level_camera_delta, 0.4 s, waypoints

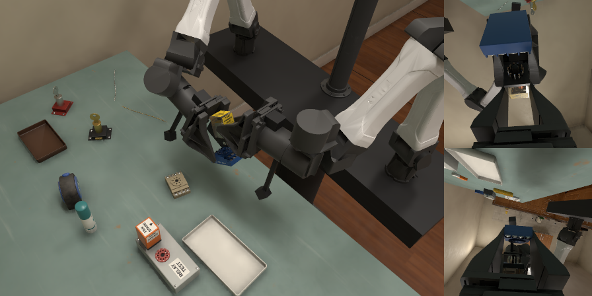R 17 630 525, 67 31 -67, 67 15 73, 42. L 31 546 525, -73 -1 68, -68 -14 -72, 34. Camera 757, 3 76 65, 100 -4 0

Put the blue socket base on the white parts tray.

R500500500501500500490 L502517501501498500490
